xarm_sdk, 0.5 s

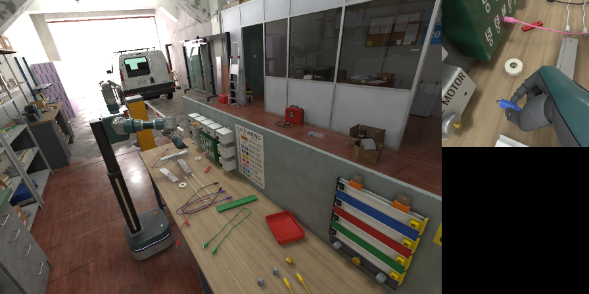R 525 -93 953, 58 16 -80, 0 -98 -20, 2, tips 16 35 124, 16 60 125, 7 45 63, -10 43 56, -22 42 51. Base. Camera -1 -1808 1763, 41 80 -44, 86 -50 -11
arm.set_servo_cartesian([524.5, -93.4, 952.8, -166.2, -34.7, -7.9])
arm.set_gripper_position(16)
arm.move_thumb(16.0, 35.5, 123.9)
arm.move_index(15.6, 59.8, 124.9)
arm.move_middle(6.8, 44.7, 62.6)
arm.move_ring(-10.1, 43.3, 55.8)
arm.move_little(-21.8, 41.7, 51.0)
base.move(0.0, 0.0, 0.0)

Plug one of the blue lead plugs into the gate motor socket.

arm.set_servo_cartesian([584.8, -90.5, 951.2, -166.5, -31.8, -7.8])
arm.set_gripper_position(3)
arm.move_thumb(16.5, 44.4, 121.0)
arm.move_index(16.6, 50.7, 122.0)
arm.move_middle(6.8, 44.3, 63.2)
arm.move_ring(-10.2, 43.0, 55.7)
arm.move_little(-21.4, 41.6, 51.2)
base.move(0.0, -0.1, 0.0)
